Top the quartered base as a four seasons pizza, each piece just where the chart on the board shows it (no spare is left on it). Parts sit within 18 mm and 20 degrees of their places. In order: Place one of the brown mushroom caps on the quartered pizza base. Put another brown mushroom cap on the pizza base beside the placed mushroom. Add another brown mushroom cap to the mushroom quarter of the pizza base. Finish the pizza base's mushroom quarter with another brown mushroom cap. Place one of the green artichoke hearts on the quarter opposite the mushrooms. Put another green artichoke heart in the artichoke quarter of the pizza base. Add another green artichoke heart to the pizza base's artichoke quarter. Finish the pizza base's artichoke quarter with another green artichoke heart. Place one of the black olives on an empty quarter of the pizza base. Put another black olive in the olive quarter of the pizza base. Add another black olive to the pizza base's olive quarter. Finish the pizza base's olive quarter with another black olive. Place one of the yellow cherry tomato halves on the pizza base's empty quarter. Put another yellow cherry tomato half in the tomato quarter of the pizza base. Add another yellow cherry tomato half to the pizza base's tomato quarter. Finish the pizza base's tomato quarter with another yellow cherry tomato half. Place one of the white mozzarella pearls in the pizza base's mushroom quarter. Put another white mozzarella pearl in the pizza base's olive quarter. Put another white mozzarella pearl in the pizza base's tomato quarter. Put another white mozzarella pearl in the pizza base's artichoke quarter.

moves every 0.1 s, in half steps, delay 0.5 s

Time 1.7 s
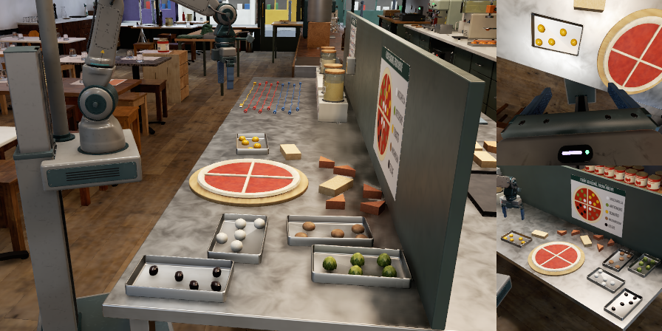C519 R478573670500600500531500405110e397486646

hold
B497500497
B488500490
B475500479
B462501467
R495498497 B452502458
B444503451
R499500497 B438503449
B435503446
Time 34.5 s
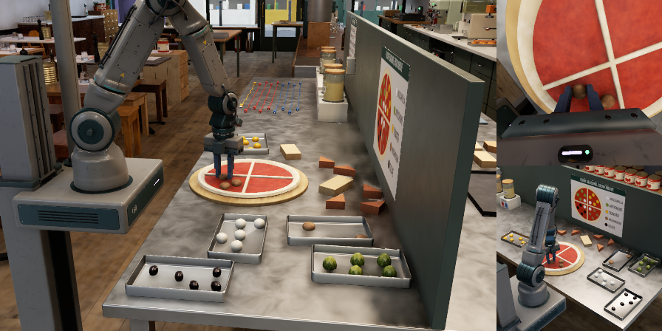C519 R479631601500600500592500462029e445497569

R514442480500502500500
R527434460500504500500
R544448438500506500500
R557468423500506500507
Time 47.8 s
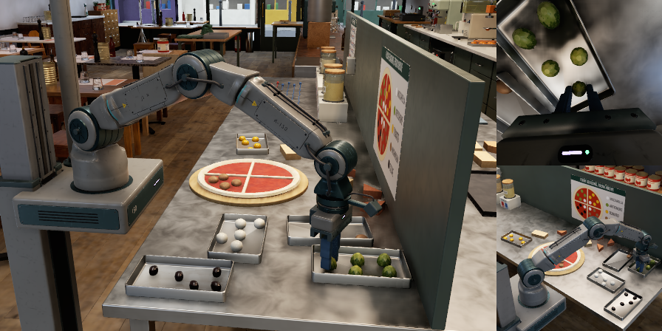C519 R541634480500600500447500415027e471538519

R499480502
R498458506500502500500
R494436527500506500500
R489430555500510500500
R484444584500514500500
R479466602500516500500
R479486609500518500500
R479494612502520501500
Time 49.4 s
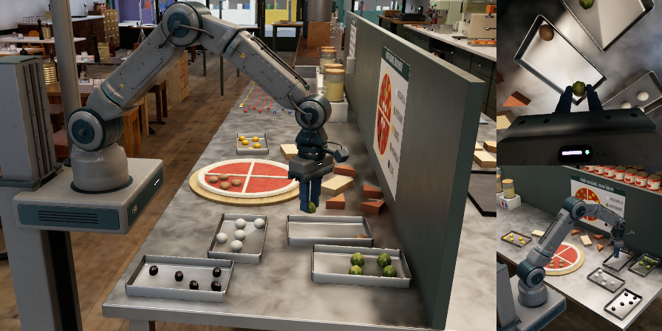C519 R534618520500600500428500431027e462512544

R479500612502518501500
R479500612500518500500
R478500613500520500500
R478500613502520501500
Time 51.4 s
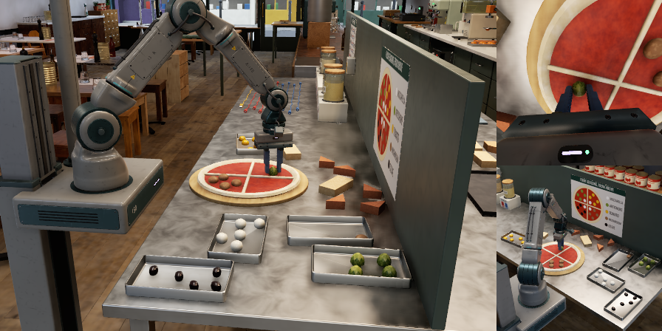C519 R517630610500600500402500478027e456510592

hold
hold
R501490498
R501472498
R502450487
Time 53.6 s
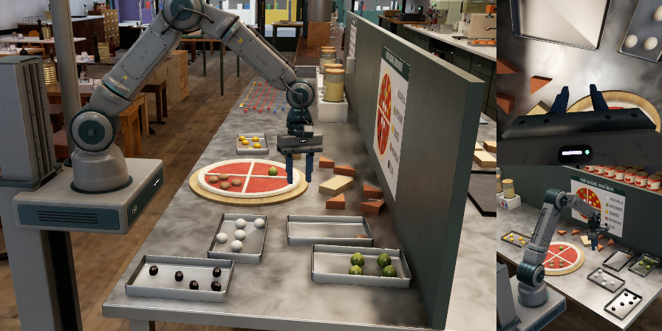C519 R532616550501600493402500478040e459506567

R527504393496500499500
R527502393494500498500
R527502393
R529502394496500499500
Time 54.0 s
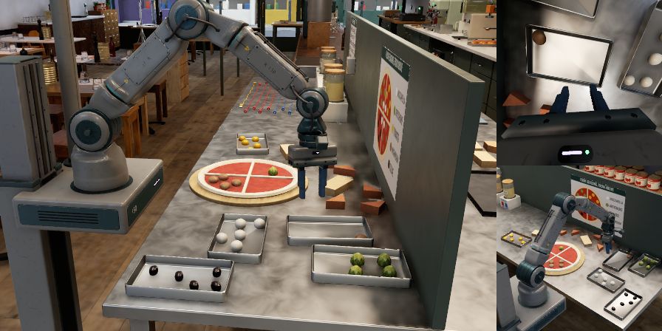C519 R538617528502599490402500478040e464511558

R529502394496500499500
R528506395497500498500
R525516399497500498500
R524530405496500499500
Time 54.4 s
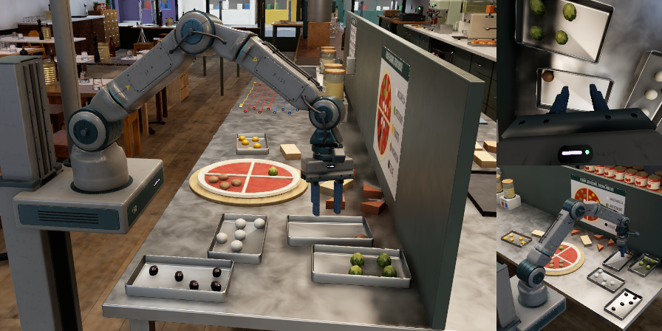C519 R544618505503599487402500478040e470519547

R518538430496500499500
R509540465
R504530491
R503514499
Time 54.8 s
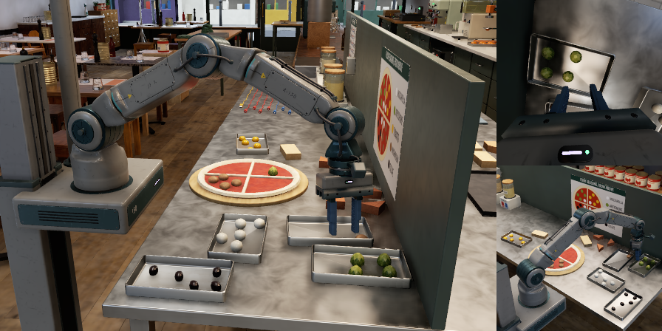C519 R550619483503599485402500478040e475531535

hold
hold
hold
R499502502
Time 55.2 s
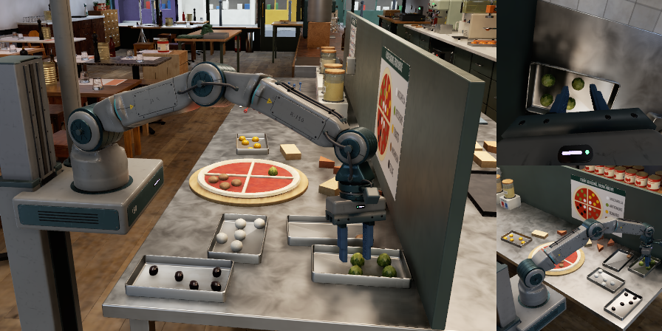C519 R553626471503599484402499479040e478545526

R500506500
R502508501
R502510501
R502508501
R500508500
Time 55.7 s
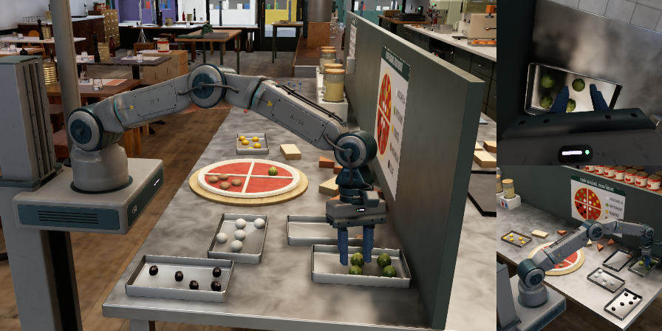C519 R553628471503599483402500478040e479546526

R500510500
R500510500
R500510500
R500508500
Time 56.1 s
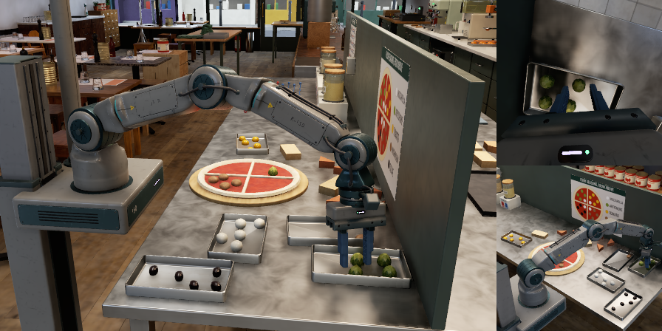C519 R553630471503599483402500478040e479547526

R500510500
R500510500
R500508500
hold
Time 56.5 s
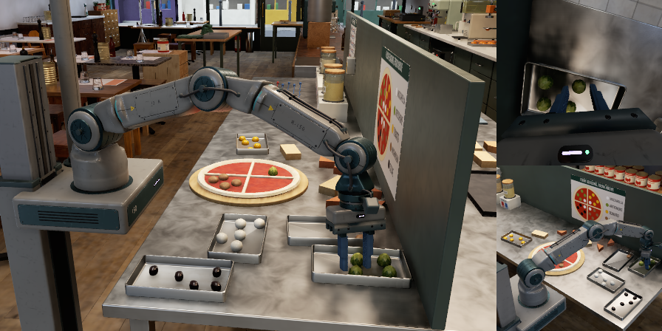C519 R553632471503599483402500478040e479548525

hold
R500500500500500500485
hold
hold
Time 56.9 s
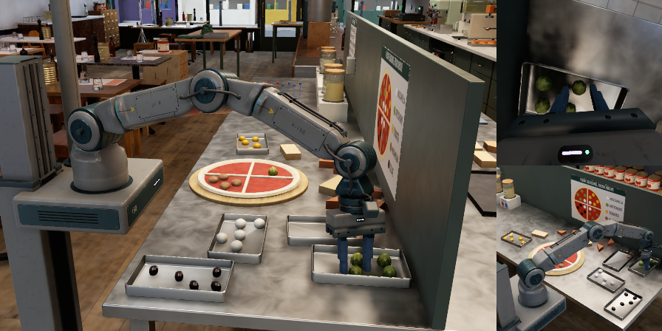C519 R553634471503599483402500478040e479549525

hold
R500500500500500500497
hold
hold
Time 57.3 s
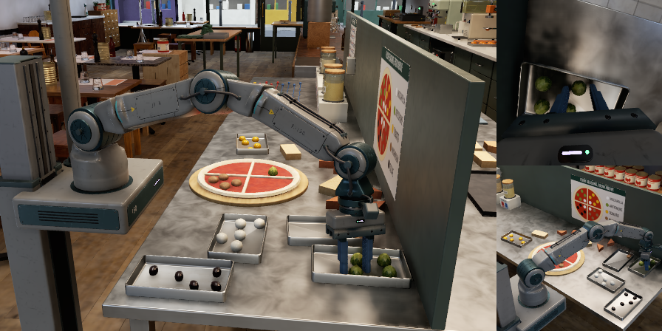C519 R553634471503599483402500478028e480549525

R500478500
R498456506500498500500
R491434528498494499500
R482430555500488500500
R472444583500482500500
R468470600500476500500
R467488608500474500500
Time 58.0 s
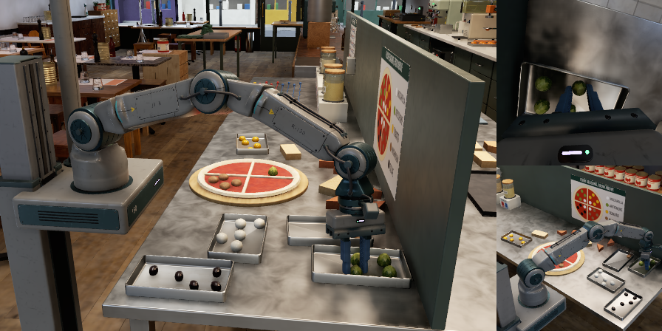C519 R553633471503599483402500478027e479549525

R466494610502474501500
R464498609502476501500
R464500609500476500500
R465500612500474500500
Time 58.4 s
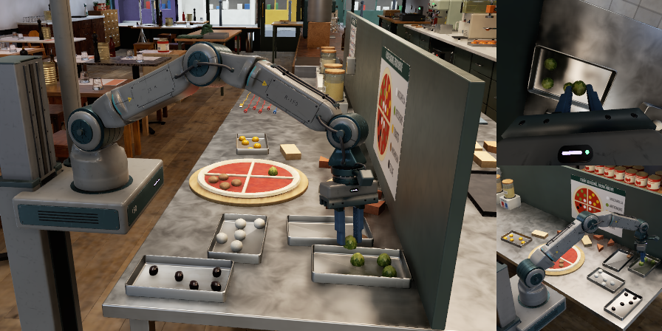C519 R550620481505598483404500470027e475532533

R467500613501474503500
R466500610501476503500
R467502608500476500500
R466500610500474500500
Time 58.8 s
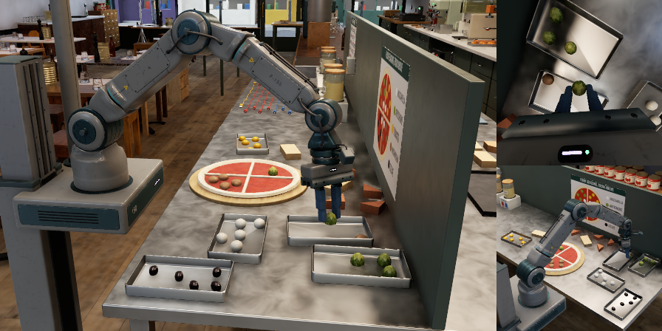C519 R544618502508598485411500455027e467517545

R466500610500474500500
R464500609502474501500e471476531
R464500609502476501500e473480530
R466500610500476500500
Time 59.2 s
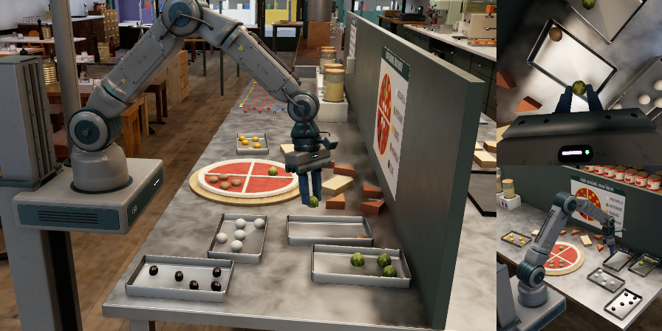C519 R537618525511598486421500439027e460508556

R468500611500474500500
R466498610500474500500
R464500609500474500500
R465500612502474501500
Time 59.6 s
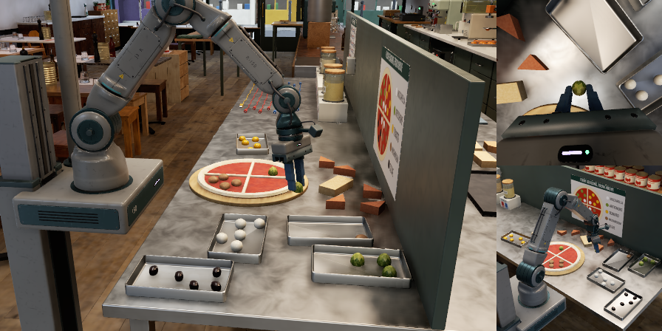C519 R529618551514598489435500424027e454502564

R466500610502474501500
R466502607500476500500
R466502610500476500500
R466508610500474500500
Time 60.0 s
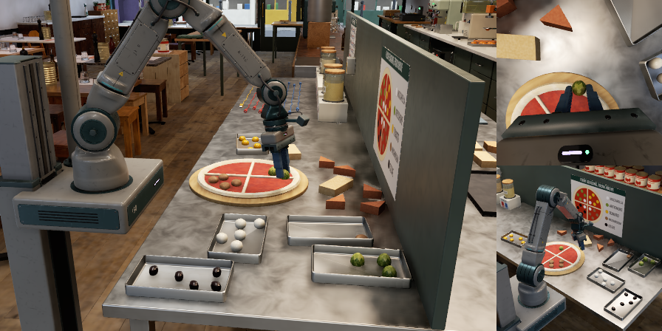C519 R523618572515598491449500414027e448499572

R468516604500474500500
R474532581502482501500
R483544556502488501500
R494544527
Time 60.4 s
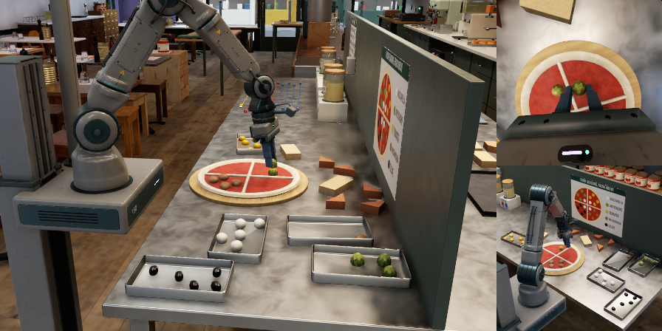C519 R515618595517598494466500406027e445498580

R499534509500498500500
R500520500
R498514499
hold
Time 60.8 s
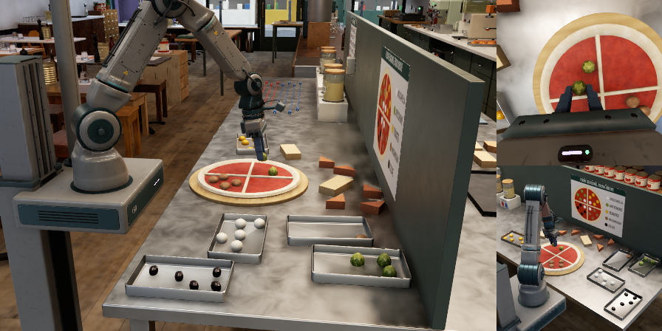C519 R508622619517598497484500401027e444500589

hold
hold
R501500498500500500506
hold
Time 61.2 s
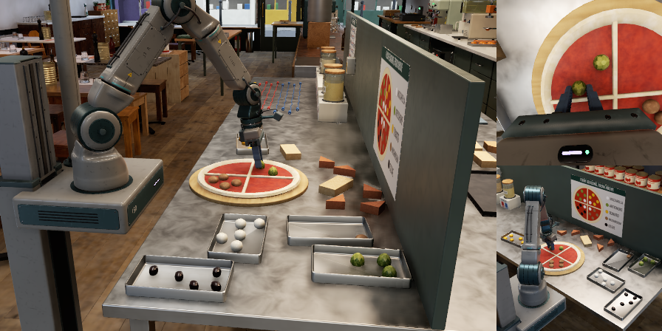C519 R507629623517599498487500401027e448504593

hold
R500500500
R500496500
R500480500
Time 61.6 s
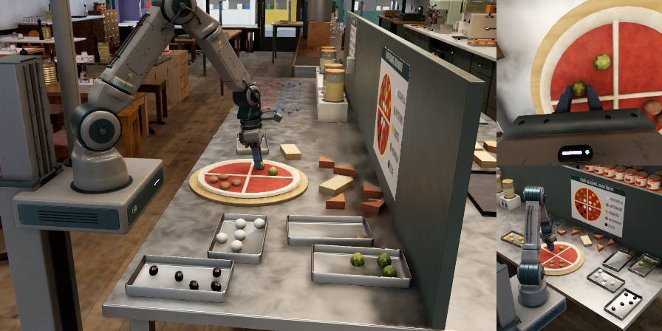C519 R507630623517598498487500401027e448504593

R501458496
R512438472499500497500
R526432445
R536448418499500497500
R544472404499500494507
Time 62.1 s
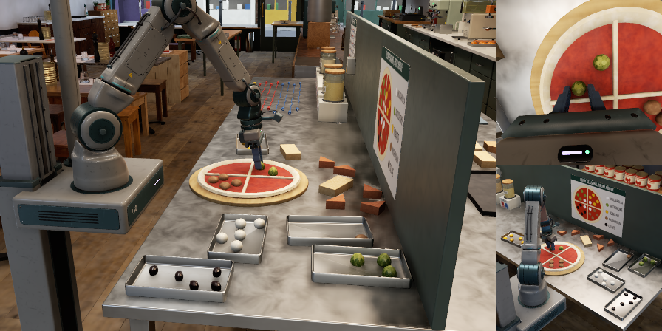C519 R507630623517599498487500401033e448504593

R548490397499500494500
R549496396499500494500
R550500394499500494500
R549502393499500494500
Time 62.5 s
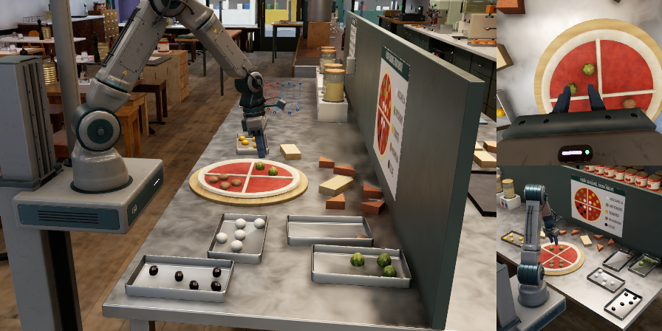C519 R510617615519598498487500401033e443499587

R549502396499500494500
R549502396499500494500
R548504395497500493500
R550504394498500492500
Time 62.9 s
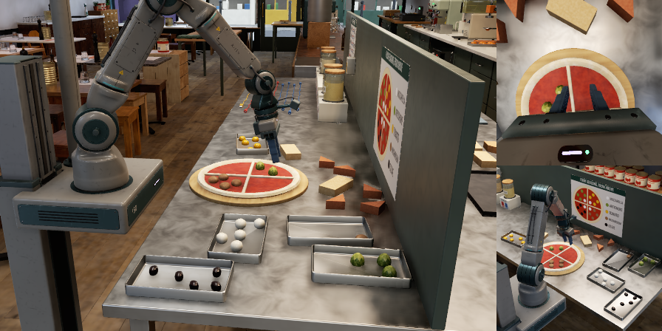C519 R519615596522597497487500401040e444497576

R549506396
R548504395499500494500
R548504395499500494500
R549504396500500493500e523528434
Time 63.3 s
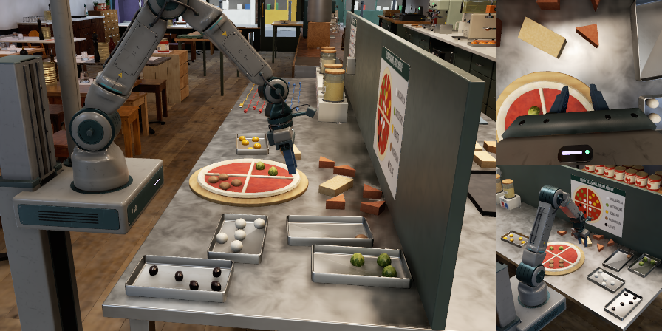C519 R531615571526596497487500401040e449499566

R550504394499500494500e522532433
R549504393497500493500e520536436
R548502397498500492500e520538439
R548502395
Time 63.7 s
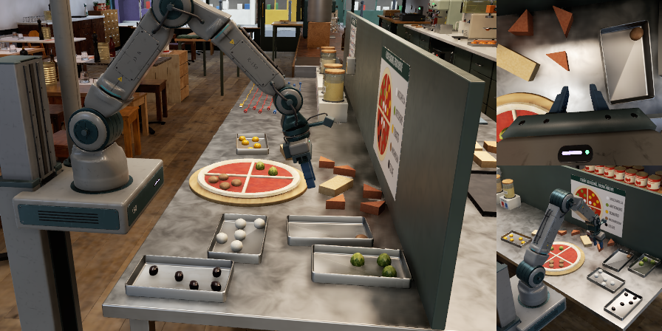C519 R541616549530595496487500401040e454503555

R549502396499500494500
R549502396499500494500
R549502396498500492500
R549506396
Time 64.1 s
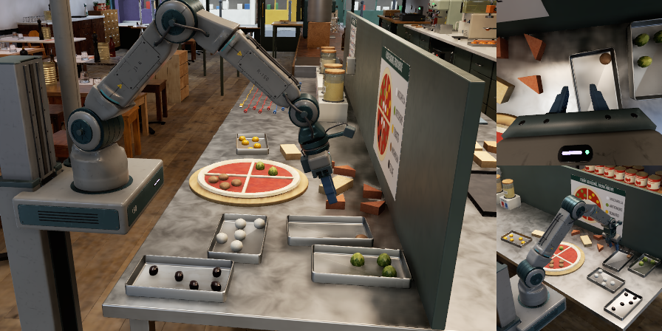C519 R552617526534594496487500401040e459510541

R545522402499500494500
R541536414499500494500
R526542445
R513540477499500497500
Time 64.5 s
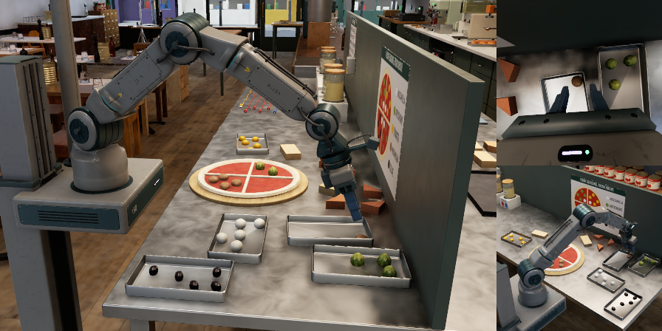C519 R562618504538592495488500401040e463520528

R502524497
R500508500
hold
hold
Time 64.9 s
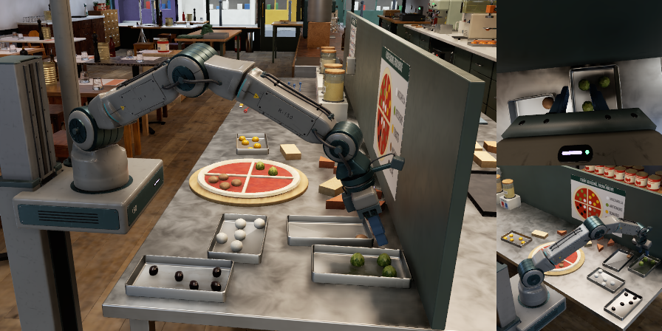C519 R570622486541591495487500401040e469536517

hold
R500504500
R498508499
R499510497
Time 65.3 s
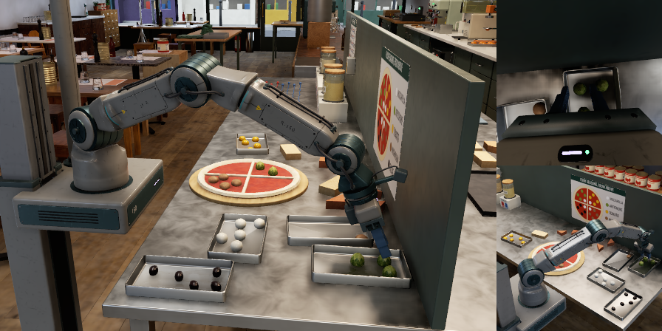C519 R572628483542591495488500401040e470541515

R499508497
R500508500
R500510500
R500510500
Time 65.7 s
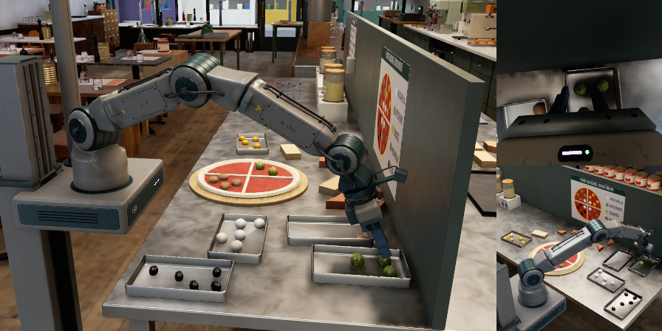C519 R572628483542591495487500401040e470541515

R500510500
R500510500
R500510500
R500508500
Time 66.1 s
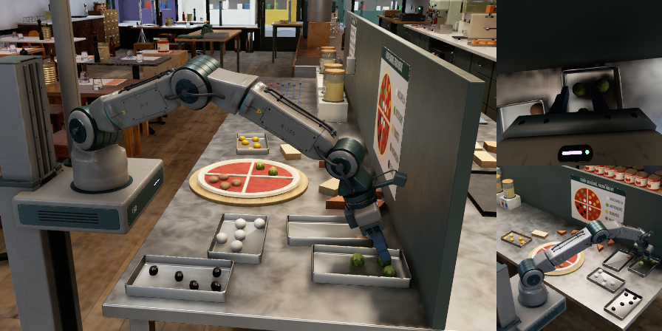C519 R572630483542591495487500401040e471542515

R500508500
hold
R500502500
R500500500500500500484
